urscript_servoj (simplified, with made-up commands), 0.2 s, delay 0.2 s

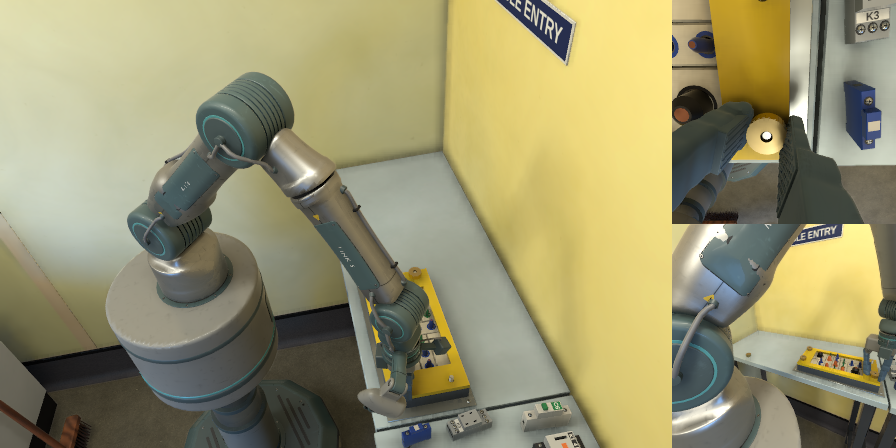R joints 58 38 110 0 31 158, 303 -438 58, 0 -1 -100, -58 -81 1, 26. Torso joints 234. Base. Camera 40 -889 973, 27 69 -67, 89 -45 -11
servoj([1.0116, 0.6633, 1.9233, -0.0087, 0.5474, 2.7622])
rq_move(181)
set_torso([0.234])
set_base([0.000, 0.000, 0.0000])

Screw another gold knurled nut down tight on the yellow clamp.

servoj([1.0147, 0.6623, 1.9232, 0.0046, 0.5536, 2.8639])
rq_move(255)
set_base([0.000, 0.000, 0.0001])
